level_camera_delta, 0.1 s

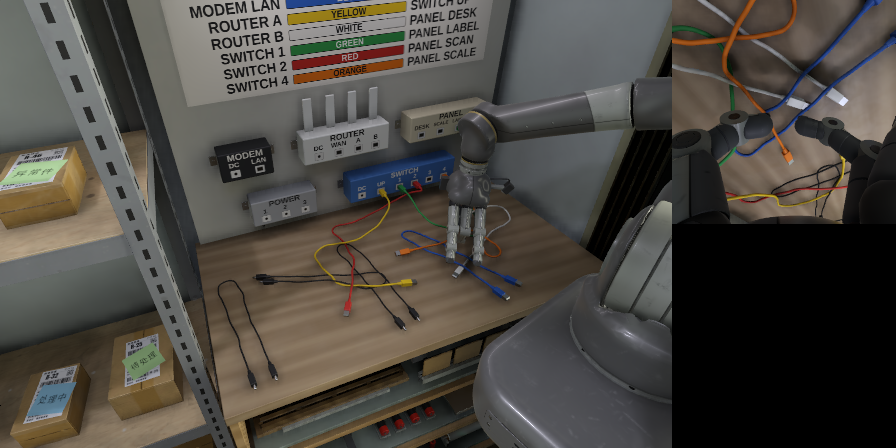R 278 645 825, -8 100 -5, -13 -6 -99, 22, tips 0 -24 158, 30 124 158, 0 21 160, -30 124 157. Base. Camera 711, -2 59 81, 100 4 0

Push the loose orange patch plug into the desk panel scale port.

R457500500499498503499t500500500i500501499m500500500r500500500 B500500500
